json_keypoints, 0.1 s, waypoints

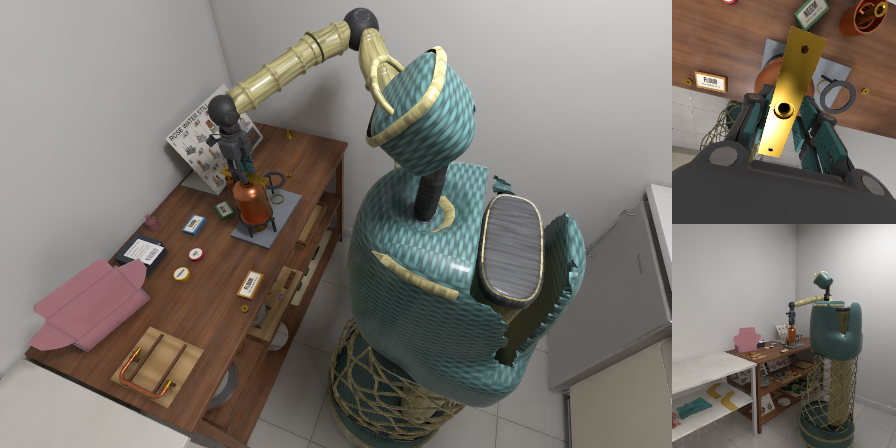R 642 -196 304, -1 0 -100, -3 -100 0, 36. Base. Camera 52 490 1091, 23 -58 -78, -94 -35 -1
{"arm": {"points": [642.4, -196.1, 424.4, 642.4, -168.6, 304.3, 640.9, -224.2, 304.5]}, "base": [0.0, 0.0, 0.000]}

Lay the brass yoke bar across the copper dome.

{"arm": {"points": [642.1, -195.9, 421.1, 641.5, -186.2, 301.1, 640.9, -206.2, 301.1]}, "base": [-0.4, 0.0, 0.001]}
